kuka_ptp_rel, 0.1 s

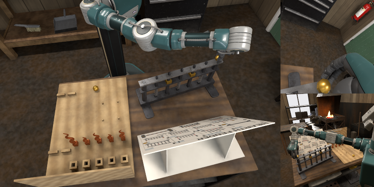R joints 96 0 -70 27 112 -99 -79, 635 63 197, 0 0 -100, -39 92 0, 22, tips 15 27 124, 24 64 125, 6 63 125, -10 41 65, -21 39 59. Torso joints 562. Base. Camera 799 -569 823, -39 36 -85, 72 70 -4

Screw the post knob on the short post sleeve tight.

PTP_REL {A1 0.00, A2 0.02, A3 0.00, A4 0.05, A5 0.00, A6 0.01, A7 0.02}
GRIP(6.2)
SET_little({little_x 1.0, little_y 0.0, little_z -1.3})
